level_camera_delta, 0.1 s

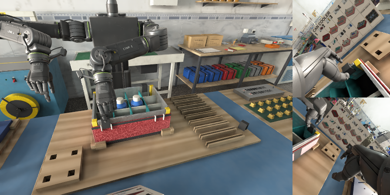R -354 276 460, 0 100 0, 28 0 -96, 32, tips 13 8 104, 13 70 105, 5 37 62, -8 34 55, -18 33 50. L -143 326 404, 3 100 -2, -27 3 96, 22, tips 13 -15 104, 13 -64 106, 5 -36 62, -9 -34 55, -18 -33 50. Base. Camera 482, 1 52 85, 100 -1 0

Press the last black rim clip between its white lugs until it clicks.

R500500500500500500500t499500500i500500500m500500500r500500500l500500500 L522475503497493501501t500500500i500500500m500500500r500500500l500500499 B500500500
